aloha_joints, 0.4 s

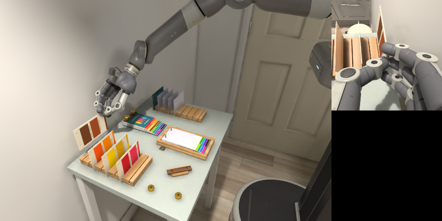R joints -7 76 6 53 48 46 -35, 854 304 158, 31 67 -67, 94 -30 14, 0, tips 0 -7 174, 30 -1 173, 0 12 178, -30 -1 173. Torso joints 893. Base. Camera 369 869 599, 32 -79 -53, -93 -37 -1
[-0.114, 1.321, 0.109, 0.922, 0.832, 0.801, -0.619, 0.00, 0.000, -0.007, 0.174, 0.030, -0.001, 0.173, 0.000, 0.012, 0.178, -0.030, -0.001, 0.173, 0.893, 0.000, 0.000, 0.000]

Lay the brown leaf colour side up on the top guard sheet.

[0.077, 1.203, 0.261, 1.255, 1.094, 0.781, -0.719, 0.00, 0.000, 0.008, 0.167, 0.030, -0.001, 0.173, 0.000, -0.006, 0.171, -0.030, -0.002, 0.173, 0.893, 0.000, 0.000, 0.000]
